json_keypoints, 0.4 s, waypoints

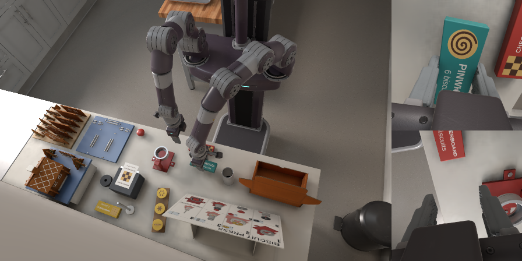R 407 -176 972, 0 0 -100, 100 5 0, 59. L 488 -41 898, 0 0 -100, -100 4 0, 46. Base. Camera 862 249 2050, -40 -29 -87, -33 93 -16
{"right": {"points": [406.6, -176.0, 1092.4, 367.1, -177.4, 972.4, 446.0, -173.8, 972.3]}, "left": {"points": [488.1, -40.6, 1018.3, 455.5, -39.4, 898.1, 521.5, -42.2, 898.4]}, "base": [0.0, 0.0, 0.000]}

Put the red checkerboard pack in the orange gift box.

{"right": {"points": [400.9, -113.0, 1054.6, 361.5, -114.5, 934.6, 440.4, -110.8, 934.7]}, "left": {"points": [454.6, 9.8, 1083.7, 423.7, 10.6, 963.6, 486.7, 8.5, 963.9]}, "base": [-0.2, 0.0, 0.000]}
